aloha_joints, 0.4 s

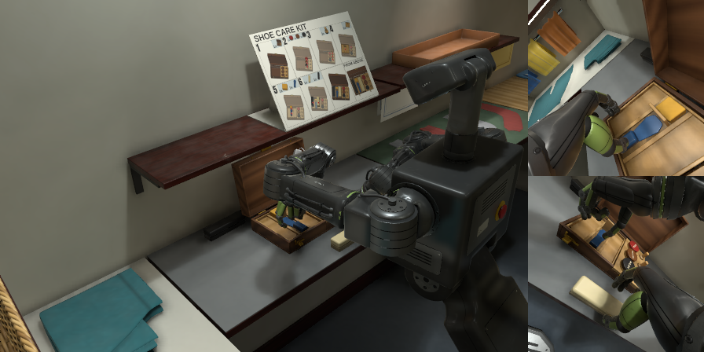R joints 65 30 -90 136 30 -109 99, 350 -80 60, 0 -7 -100, 100 -7 0, 54, tips 15 13 124, 24 81 126, 7 81 125, -10 41 66, -21 39 60. L joints 88 1 -103 75 74 -112 154, 492 41 77, 2 4 -100, -17 -98 -4, 50, tips 15 -14 124, 24 -79 125, 7 -80 125, -10 -40 66, -21 -39 60. Torso joints 392. Base. Camera -369 923 913, 65 -59 -48, -70 -72 -6
[1.540, 0.014, -1.801, 1.315, 1.290, -1.953, 2.680, 0.52, 0.015, -0.014, 0.124, 0.024, -0.079, 0.125, 0.007, -0.080, 0.125, -0.010, -0.040, 0.066, -0.021, -0.039, 0.060, 1.141, 0.523, -1.572, 2.372, 0.525, -1.910, 1.720, 0.56, 0.015, 0.013, 0.124, 0.024, 0.081, 0.126, 0.007, 0.081, 0.125, -0.010, 0.041, 0.066, -0.021, 0.039, 0.060, 0.392, 0.000, 0.000, 0.000]

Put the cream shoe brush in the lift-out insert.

[1.607, 0.198, -1.884, 1.573, 1.147, -1.863, 2.486, 0.53, 0.015, -0.014, 0.124, 0.024, -0.080, 0.125, 0.007, -0.080, 0.126, -0.010, -0.040, 0.066, -0.021, -0.039, 0.060, 1.139, 0.524, -1.574, 2.371, 0.522, -1.908, 1.720, 0.56, 0.015, 0.012, 0.124, 0.024, 0.081, 0.126, 0.007, 0.082, 0.125, -0.010, 0.041, 0.066, -0.021, 0.039, 0.059, 0.392, 0.000, 0.000, 0.000]
